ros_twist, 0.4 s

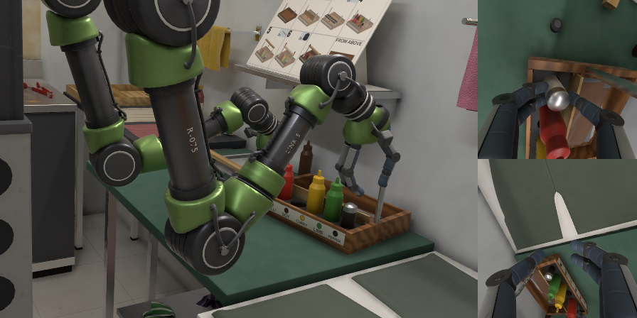R 532 -225 226, 24 -6 -97, -94 24 -24, 39, tips 0 -28 145, 12 27 146, -12 27 146. L 620 188 93, 23 4 -97, 95 22 23, 25, tips 0 21 144, 12 -22 146, -12 -21 146. Base. Camera -210 -881 532, 53 80 -28, 84 -53 10

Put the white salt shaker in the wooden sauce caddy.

right_twist: {linear: {x: 0.000, y: 0.000, z: 0.000}, angular: {x: 0.00, y: 0.00, z: 0.00}}
right_gripper: {position: 0.039}
right_thumb: {thumb_x: 0.000, thumb_y: 0.000, thumb_z: 0.000}
right_index: {index_x: 0.000, index_y: 0.000, index_z: 0.000}
right_middle: {middle_x: 0.000, middle_y: 0.000, middle_z: 0.000}
left_twist: {linear: {x: -0.001, y: 0.000, z: -0.006}, angular: {x: 0.00, y: 0.00, z: 0.00}}
left_gripper: {position: 0.011}
left_thumb: {thumb_x: 0.000, thumb_y: 0.000, thumb_z: 0.000}
left_index: {index_x: 0.000, index_y: 0.000, index_z: 0.000}
left_middle: {middle_x: 0.000, middle_y: 0.000, middle_z: 0.000}
cmd_vel: {linear: {x: 0.000, y: 0.000}, angular: {z: 0.000}}
